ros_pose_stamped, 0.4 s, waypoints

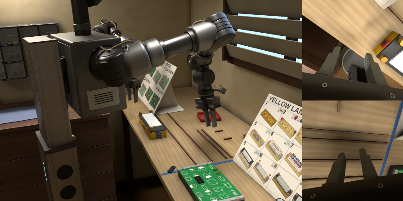R 509 -202 873, 3 -22 -98, 11 -97 22, 27. L 369 303 881, 0 0 -100, 21 -98 0, 47. Base. Camera -287 -1177 1415, 44 84 -32, 88 -48 -6
right_pose: {position: {x: 0.5088, y: -0.2016, z: 0.8728}, orientation: {x: 0.992, y: 0.059, z: 0.008, w: 0.109}}
right_gripper: {position: 0.0273}
left_pose: {position: {x: 0.3692, y: 0.3030, z: 0.8809}, orientation: {x: -0.995, y: -0.104, z: 0.000, w: 0.001}}
left_gripper: {position: 0.0469}
base: {forward: 0.0000, left: 0.0000, turn_left: 0.000}

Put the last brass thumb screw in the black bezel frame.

right_pose: {position: {x: 0.5652, y: -0.2620, z: 0.8702}, orientation: {x: 0.925, y: 0.352, z: -0.030, w: 0.139}}
left_pose: {position: {x: 0.3693, y: 0.3030, z: 0.8806}, orientation: {x: -0.995, y: -0.104, z: 0.000, w: 0.001}}
base: {forward: -0.0001, left: 0.0000, turn_left: -0.001}
